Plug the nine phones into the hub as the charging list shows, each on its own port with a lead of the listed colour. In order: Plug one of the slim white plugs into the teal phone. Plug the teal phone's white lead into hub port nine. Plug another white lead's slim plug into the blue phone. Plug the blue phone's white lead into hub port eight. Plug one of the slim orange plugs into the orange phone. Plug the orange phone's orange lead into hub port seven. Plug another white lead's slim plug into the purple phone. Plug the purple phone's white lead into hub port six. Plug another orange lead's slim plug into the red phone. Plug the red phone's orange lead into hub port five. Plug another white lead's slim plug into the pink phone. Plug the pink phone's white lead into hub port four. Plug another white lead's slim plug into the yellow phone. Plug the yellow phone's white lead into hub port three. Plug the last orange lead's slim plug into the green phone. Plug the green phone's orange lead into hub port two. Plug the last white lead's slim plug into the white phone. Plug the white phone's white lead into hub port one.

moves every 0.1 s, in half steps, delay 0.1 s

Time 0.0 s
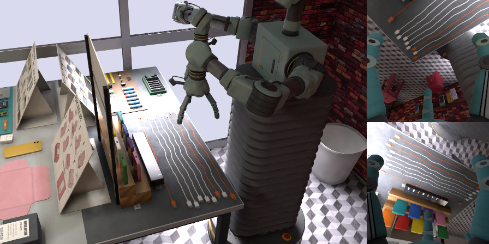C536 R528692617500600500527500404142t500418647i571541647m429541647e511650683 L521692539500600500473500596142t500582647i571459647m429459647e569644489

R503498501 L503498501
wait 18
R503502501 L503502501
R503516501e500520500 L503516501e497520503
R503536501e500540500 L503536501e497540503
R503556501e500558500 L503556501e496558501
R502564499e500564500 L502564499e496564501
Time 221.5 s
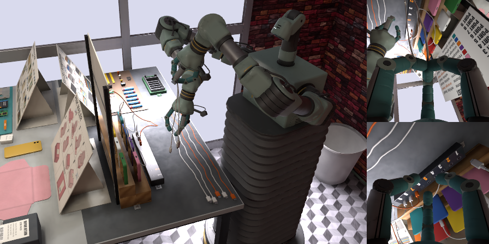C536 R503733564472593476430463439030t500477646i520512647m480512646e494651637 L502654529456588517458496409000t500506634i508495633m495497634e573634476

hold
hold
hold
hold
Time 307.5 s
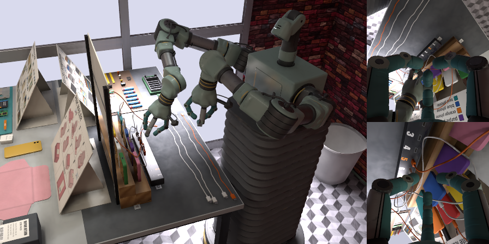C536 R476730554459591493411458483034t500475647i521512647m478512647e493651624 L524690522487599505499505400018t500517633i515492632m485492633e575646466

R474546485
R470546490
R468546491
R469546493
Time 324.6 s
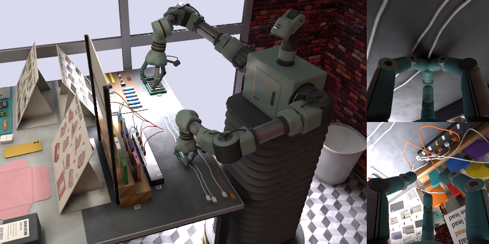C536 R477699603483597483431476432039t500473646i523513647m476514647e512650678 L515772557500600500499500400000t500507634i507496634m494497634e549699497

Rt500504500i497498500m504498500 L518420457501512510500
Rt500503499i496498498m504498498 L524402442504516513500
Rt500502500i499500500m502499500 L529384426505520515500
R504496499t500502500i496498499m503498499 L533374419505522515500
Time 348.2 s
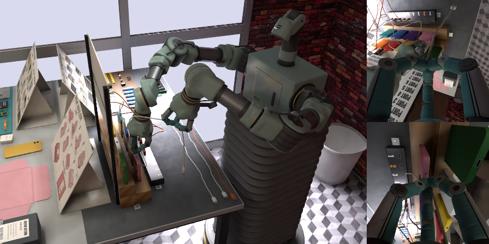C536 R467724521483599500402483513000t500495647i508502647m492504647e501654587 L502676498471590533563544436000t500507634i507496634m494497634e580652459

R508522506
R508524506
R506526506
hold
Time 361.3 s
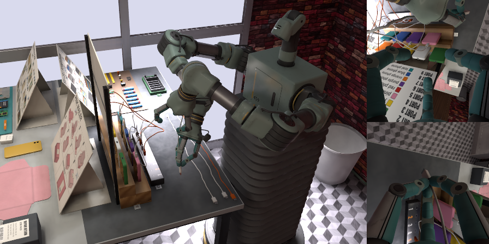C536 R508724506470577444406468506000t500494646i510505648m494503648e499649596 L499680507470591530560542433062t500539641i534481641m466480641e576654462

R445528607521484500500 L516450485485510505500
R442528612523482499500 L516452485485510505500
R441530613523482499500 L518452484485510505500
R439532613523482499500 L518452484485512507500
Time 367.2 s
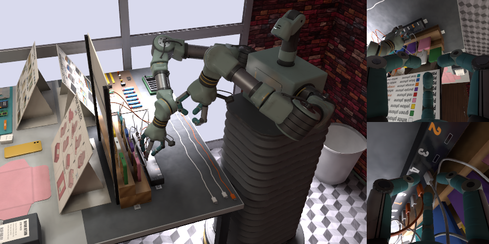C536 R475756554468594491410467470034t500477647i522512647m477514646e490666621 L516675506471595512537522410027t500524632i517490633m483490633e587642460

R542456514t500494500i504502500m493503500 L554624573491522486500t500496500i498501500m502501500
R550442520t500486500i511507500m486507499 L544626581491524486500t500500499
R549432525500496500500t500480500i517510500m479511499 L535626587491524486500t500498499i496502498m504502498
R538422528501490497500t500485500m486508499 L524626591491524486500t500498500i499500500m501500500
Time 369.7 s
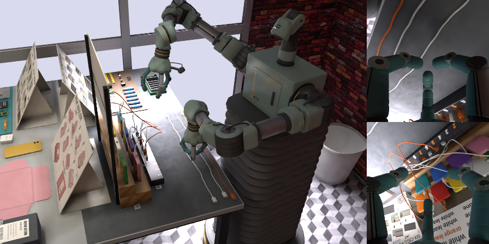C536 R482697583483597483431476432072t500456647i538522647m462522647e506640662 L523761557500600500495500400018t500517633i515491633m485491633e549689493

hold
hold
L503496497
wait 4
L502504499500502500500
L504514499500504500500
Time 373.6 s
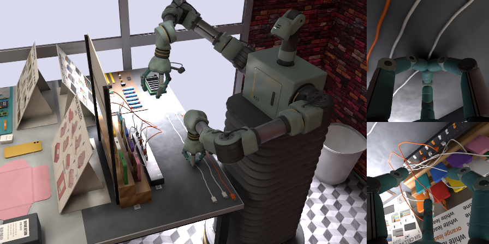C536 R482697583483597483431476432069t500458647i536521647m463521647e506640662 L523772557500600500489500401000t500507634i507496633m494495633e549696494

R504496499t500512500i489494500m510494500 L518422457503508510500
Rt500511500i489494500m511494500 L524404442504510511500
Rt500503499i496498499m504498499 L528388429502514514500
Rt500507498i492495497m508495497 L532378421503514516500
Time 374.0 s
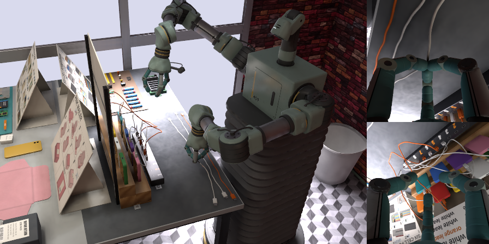C536 R482697583483597483431476432037t500474647i523513647m477514647e506640662 L526758549494600502484501401000t500506634i507496633m494495633e554686483

Rt500501500i499499500m501499500 L535370416503516518500
Rt500504499i495497499m504497499 L537368415505516517500
Rt500501501i500500501m500500501 L534366420505516517500
Rt500501500i498499500m502499500 L530366428505514515500
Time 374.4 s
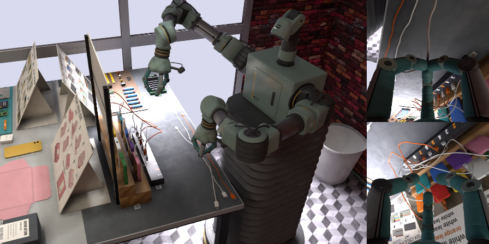C536 R482697583483597483431476432030t500477646i519511646m480512646e506640662 L530741537486599505477501403000t500506634i507496633m494496633e562675471

Rt500504499i495497498m505497498 L526368442503512516500e580416442
Rt500501500i499499500m501500500 L520370456502510514500
Rt500504499i496498499m504498499 L516370470502508514500
Rt500498501i503502502m497502502 L512370477504508513500
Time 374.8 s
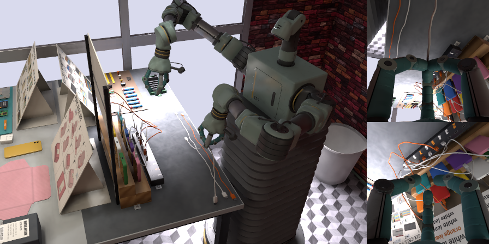C536 R482697583483597483431476432025t500479646i517510645m482510645e506640662 L533720528478597508470501404000t500506634i507496633m494496633e575662461

L509376489504506511500
L505384496504506511500
L500396513501504510500
L495406525500504508500
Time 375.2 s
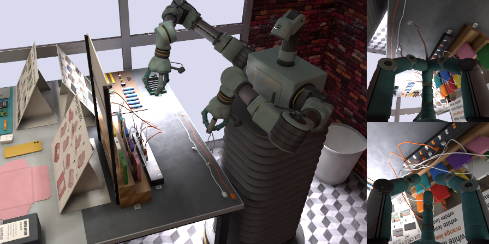C536 R482697583483597483431476432029t500478646i519511647m480512647e506640662 L534701526471595511467501406000t500506634i507496633m494496633e583651458

L492416536500504506500
Ri501500500 L490420541502504506500
L485422540502504508500
L480420536502504508500
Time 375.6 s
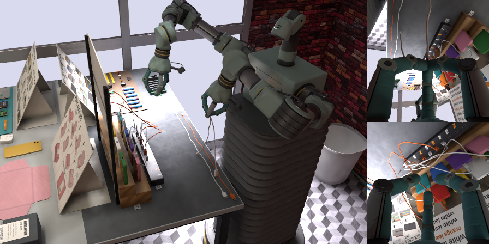C536 R482697583483597483431476432030t500477646i520511647m480512647e506640662 L532686532468594512465500406000t500507634i507496633m494496633e582641464

L470418524500504508500
L462416512500504508500
R509500495499500503500 L451416498501506510500
R517506488 L444416488501506510500
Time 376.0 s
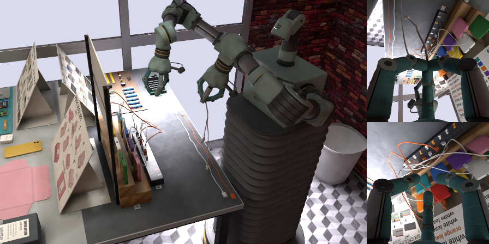C536 R482697583483597483431476432030t500477646i520511647m480512647e506640662 L525673535464592513463499407000t500507634i507496633m494496633e581635469

R535516477497502503500 L437418480501504510500
R552528465497502503500 L436420476500504508500
R571546451495504506500 L435420474501504510500
R582562441494504508500 L435420474501504510500
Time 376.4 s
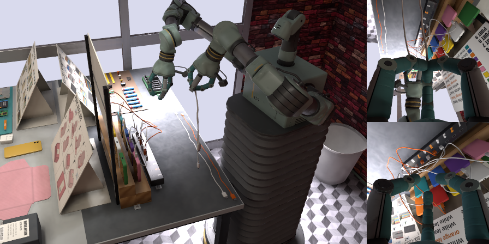C536 R488701578481596482431473433030t500477646i520511647m480512647e505639659 L515660532460591515460497408000t500507634i507496633m494496633e581630473

R583576437492506509500 L440424475501504510500
R575588439492506507500 L447432477
R561598448492506507500 L459448483502502506500
R547602456492504507500 L471462488
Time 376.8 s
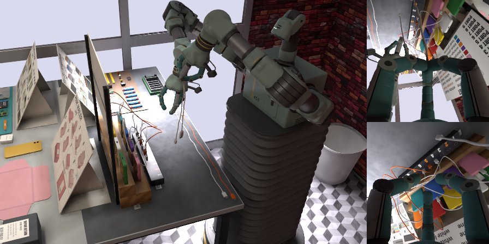C536 R500715569476595479430468436030t500477646i520511647m480512647e501640647 L505650529457589516458497409000t500507634i507496633m494496633e579626478

R533598465492504507500
R523588472 L494488495
R515568481495502504500 L501494497499500503500
R511548488
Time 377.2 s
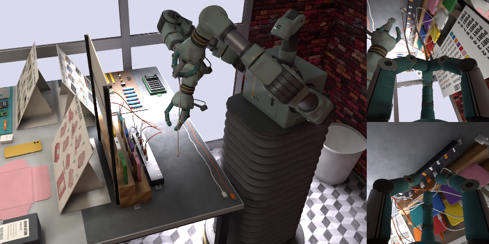C536 R503729564472593477430464439030t500477646i520511647m480512647e495647637 L503647528456588517458496409000t500507634i507496633m494496633e579625479

L504496501
R505510496
R504502499
hold
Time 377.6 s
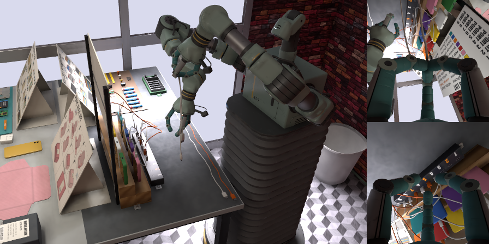C536 R504733563472593476430463439030t500477646i520511647m480512647e494650635 L503647528456588516458496409000t500507634i507496633m494496633e579625479

hold
hold
hold
hold
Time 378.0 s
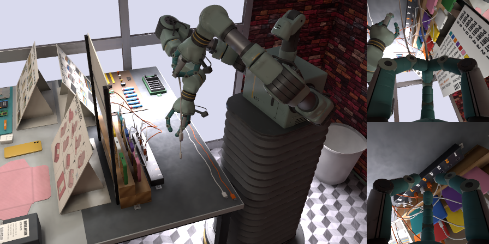C536 R504733563472593476430463439030t500477646i520511647m480512647e494650635 L503647528456588516458496409000t500507634i507496633m494496633e579625479

hold
hold
hold
hold
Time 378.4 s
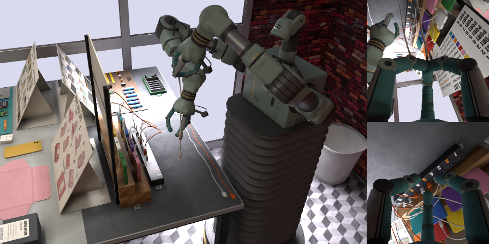C536 R504733563472593476430463439030t500477646i520511647m480512647e494650635 L503647528456588516458496409000t500507634i507496633m494496633e579625479

hold
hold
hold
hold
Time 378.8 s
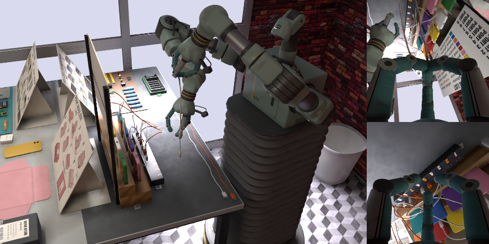C536 R504733563472593476430463439030t500477646i520511647m480512647e494650635 L503647528456588516458496409000t500507634i507496633m494496633e579625479

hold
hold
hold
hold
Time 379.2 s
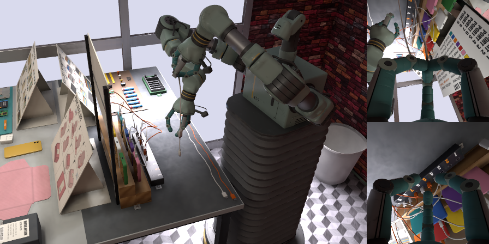C536 R504733563472593476430463439030t500477646i520511647m480512647e494650635 L503647528456588516458496409000t500507634i507496633m494496633e579625479

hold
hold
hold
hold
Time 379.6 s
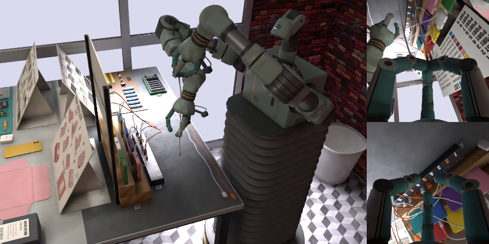C536 R504733563472593476430463439030t500477646i520511647m480512647e494650635 L503647528456588516458496409000t500507634i507496633m494496633e579625479

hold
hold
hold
R508496491500502500500
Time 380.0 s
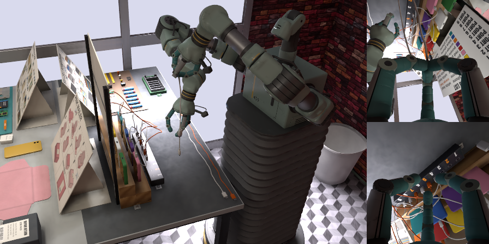C536 R504733563472593476430463439030t500477646i520511647m480512647e494650635 L503647528456588516458496409000t500507634i507496633m494496633e579625479

R513496481500504500500
R526496461502508499500
R539494442501512497500
R554494416503516497500
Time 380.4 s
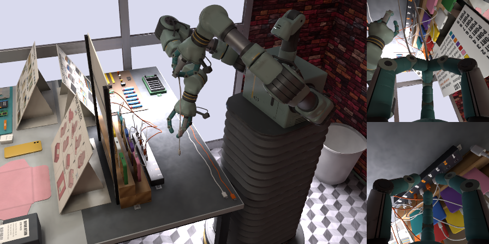C536 R507733558472593477427464442030t500477646i520511647m480512647e494648627 L503647528456588516458496409000t500507634i507496633m494496633e579625479

R562492397503518497500
R549494395499518503500
R523498405492514509500
R492500427486510517500
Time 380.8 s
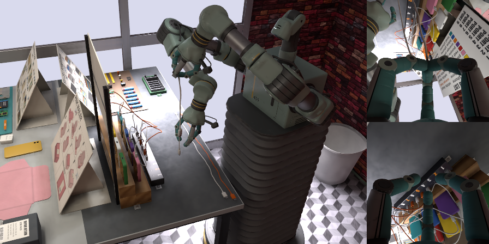C536 R514732544470593480423464448030t500477646i520511647m480512647e498643610 L503647528456588516458496409000t500507634i507496633m494496633e579625479

R471502448483504520500
R467502466485502519500
R471502480488500516500
R482500489
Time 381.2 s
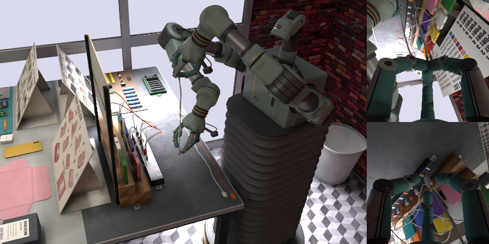C536 R510733535460588475425453453030t500477646i520511647m480512647e499644600 L503647528456588516458496409000t500507634i507496633m494496633e579625479

hold
R499498498
hold
hold
R499498504
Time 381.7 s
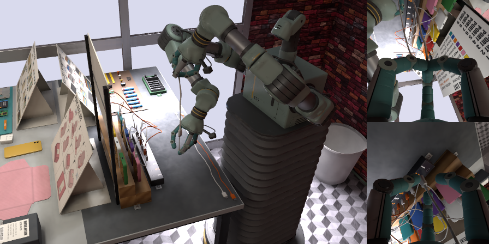C536 R508733534458586473427450454030t500477646i520511647m480512647e499645600 L503647528456588516458496409000t500507634i507496633m494496633e579625479

R499498509
R497498511
R497498511
R499496509
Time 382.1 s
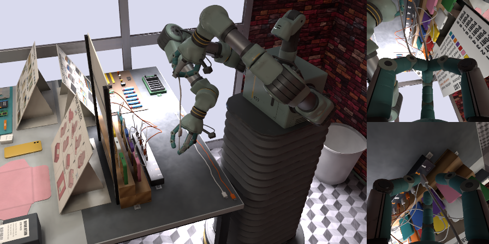C536 R507733535458586473427450454030t500477646i520511647m480512647e499646601 L503647528456588516458496409000t500507634i507496633m494496633e579625479

hold
L503498501
Rt500504500i496498500m504498500
Ri495498500m504497500
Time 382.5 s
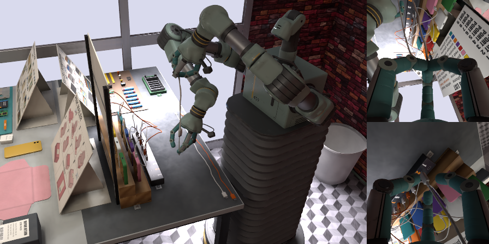C536 R507733536458586473427450454030t500477646i520511647m480512647e498645602 L503647528456588516458496409000t500507634i507496633m494496633e579625479

Rt500504500i495498500m504497500
Rt500504500i495497500m505497500
Rt500504500i495497500m505497500
Rt500504500i495497500m505497500
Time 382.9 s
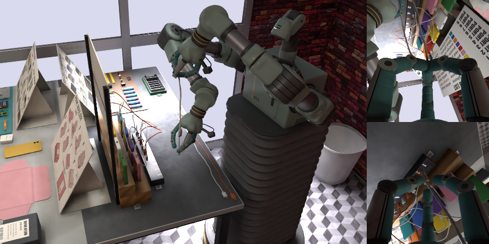C536 R507733536458586473427450454018t500483646i514508647m485508647e499645602 L503647528456588516458496409000t500507634i507496633m494496633e579625479

Rt500504501i495497500m505497500
Rt500504501i495497500m505497500
Rt500505500i495497500m505497500
Rt500506499i495497499m505497499
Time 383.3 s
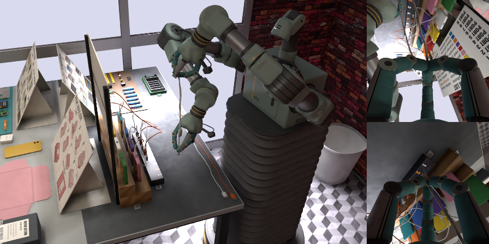C536 R507733536458586473427450454007t500488647i509505647m491505647e499645602 L503647528456588516458496409000t500507634i507496633m494496633e579625479

Rt500503499i498498499m502499499
Rt500506497i493495496m507496496
Rt500506497i492495495m508496496
hold
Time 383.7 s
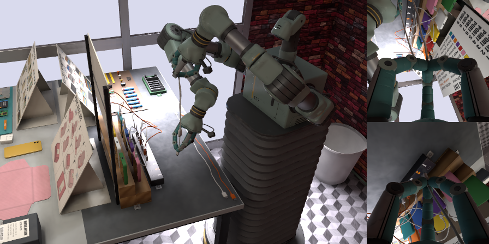C536 R507733536458586473427450454002t500491647i508505648m493504647e499645602 L503647528456588516458496409000t500507634i507496633m494496633e579625479

hold
hold
R495494506500502500500t500508497i489494494m510494494 L501502502502496499500t500491493i489507491m510507491
R487486512t500508496i488493493m511494493 L499506503505492496500t500491494i489506492m510506492
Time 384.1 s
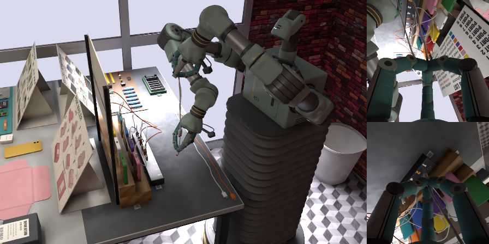C536 R507733536458586473427450454002t500491647i508505647m493504647e499645602 L503647528456588516458496409000t500507634i507496633m494496633e579625479

R474472525501506497500 L493516504510482493500t500492494i490506493m509506493
R459460538501508496500t500508496 L489524505515472489500
R439442554501512491500 L483536507522462483500i491505493m508506493
R423428568501514489500 L480544508527454479500t500492494
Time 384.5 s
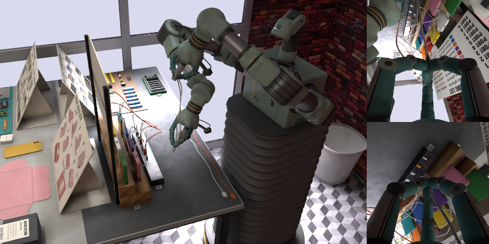C536 R502729540458587474425451456000t500492647i507504647m493504647e498643607 L502650528458589517468503405000t500507634i507496634m494496633e578626479

R410416580503518489500 L478550509531448478500
R403410586503518489500 L478552509531444478500t500493495m508505494
R394408585503520489500 L478552509531442478500
R390408576502520487500 L477554507533442477500i492505494
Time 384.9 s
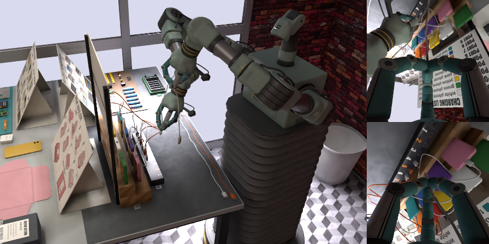C536 R486715554462590480417457464000t500492646i507504647m493504647e499638631 L497659530464591521501523403000t500507634i507496634m494496634e572633480

R379412554504522486500 L477554507532442475500
R368420526504522484500 L478554505532442475500
R360434489504522486500 L478554505532444475500
R362450459504520486500 L478552503531444478500
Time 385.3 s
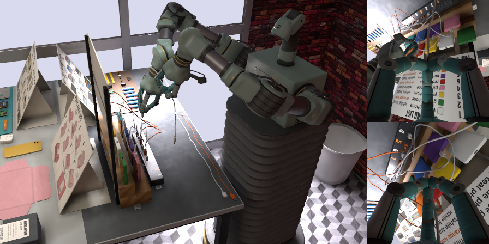C536 R465702560468594486410465474000t500492646i507504647m493504647e500637636 L493668531469591526535537414000t500507634i507496634m494495634e567640479

R374474445503518491500 L480548504530450480500
R389498446502514493500 L484540503524456484500
R414528460 L490530503519468488500
R439550473 L495518504512478492500
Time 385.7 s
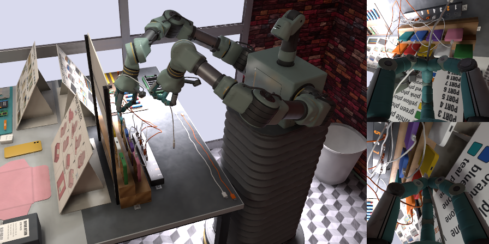C536 R448700552472595490406471480000t500492646i507504647m493504647e498640624 L490675531470590531557543430000t500507634i507496634m494495634e564645479

R464552486 L499508504507488496500
R484542495 L503502503503494497500
R496524499
R502512499
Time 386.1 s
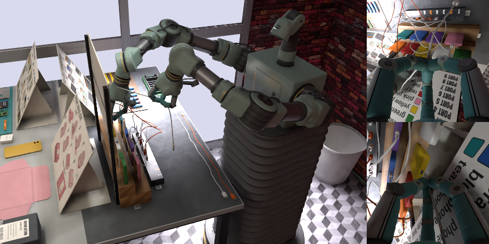C536 R441708550472595490406470481000t500492646i507504647m493504647e495647617 L489677532471590533563544436000t500507634i507496634m494495634e563648478

L504498499
hold
hold
hold
hold
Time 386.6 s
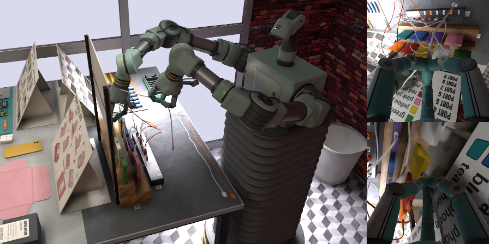C536 R441709550472595490406470481000t500492646i507504647m493504647e495648617 L489677532471590533563544436000t500507634i507496634m494495634e563648478

hold
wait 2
R504498505
R503502510
R503504510
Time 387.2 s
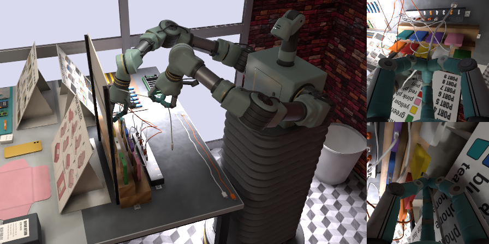C536 R441709550472595490406470481000t500492646i507504647m493504647e495648617 L489677532471590533563544436000t500507634i507496634m494495634e563648478

R502506508
R501508504
R501508502
R503508501
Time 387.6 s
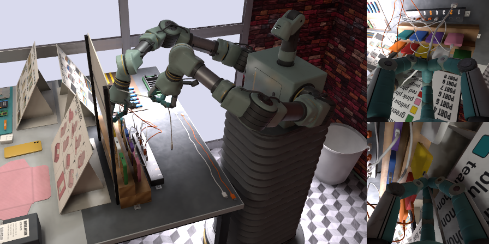C536 R441710551471595490406470481000t500492646i507504647m493504647e494648618 L489677532471590533563544436000t500507634i507496634m494495634e563648478

R504506501
R504504501
hold
hold
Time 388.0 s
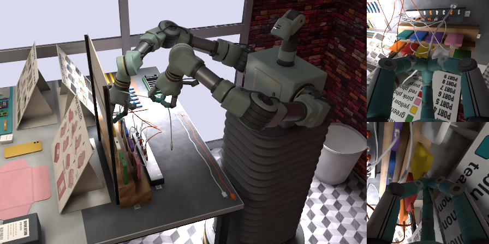C536 R441711551471595490407470481000t500492646i507504647m493504647e494649618 L489677532471590533563544436000t500507634i507496634m494495634e563648478

hold
R503496501
R504492501
hold
R503492501499500498500
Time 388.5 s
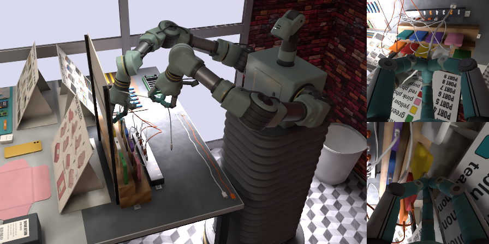C536 R441711551471595490406470481000t500492646i507504647m493504647e494649618 L489677532471590533563544436000t500507634i507496634m494495634e563648478

hold
R502496499
R502502499
R501506502
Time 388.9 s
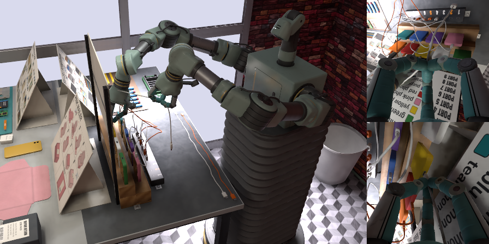C536 R441711551472595490406470481000t500492646i507504647m493504647e494649618 L489677532471590533563544436000t500507634i507496634m494495634e563648478

R501506502
R503508501
R505510503
R507514502
